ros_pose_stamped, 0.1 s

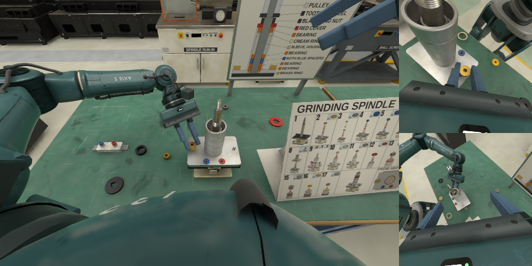R 461 -107 414, 6 74 -67, 100 -9 -2, 110. L 367 115 118, -51 -53 -67, -72 69 0, 24. Base. Head 15 50. Camera 104 20 502, 62 17 -77, 26 -97 0
right_pose: {position: {x: 0.4606, y: -0.1066, z: 0.4141}, orientation: {x: -0.678, y: -0.613, z: -0.293, w: 0.279}}
right_gripper: {position: 0.1100}
left_pose: {position: {x: 0.3674, y: 0.1150, z: 0.1184}, orientation: {x: 0.360, y: -0.841, z: 0.158, w: 0.373}}
left_gripper: {position: 0.0241}
base: {forward: 0.0000, left: 0.0000, turn_left: 0.000}
head: {pan: 0.263, tilt: 0.873}

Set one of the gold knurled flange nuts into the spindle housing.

right_pose: {position: {x: 0.4606, y: -0.1066, z: 0.4140}, orientation: {x: -0.678, y: -0.613, z: -0.293, w: 0.279}}
left_pose: {position: {x: 0.3674, y: 0.1150, z: 0.1084}, orientation: {x: 0.361, y: -0.840, z: 0.158, w: 0.372}}
left_gripper: {position: 0.0143}
base: {forward: 0.0001, left: 0.0000, turn_left: 0.000}
